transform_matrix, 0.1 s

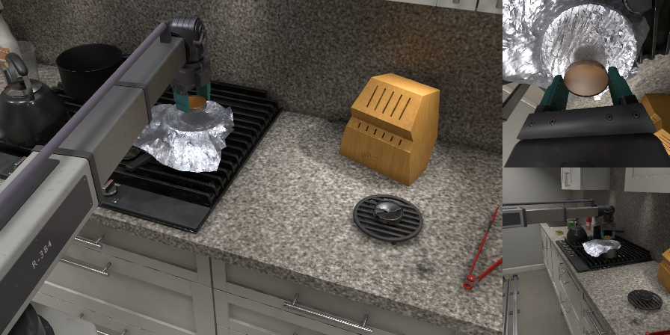R 857 124 178, 0 0 -100, 96 -27 0, 66. Base. Camera -207 -477 871, 74 31 -60, 38 -93 -1
matrix: 0.266 0.964 -0.002 0.857 0.964 -0.266 0.000 0.124 0.000 -0.002 -1.000 0.178; gripper: 0.066
base: 0.000 0.000 0.000

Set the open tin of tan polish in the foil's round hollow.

matrix: 0.265 0.964 0.000 0.861 0.964 -0.265 0.002 0.127 0.002 0.000 -1.000 0.177; gripper: 0.062
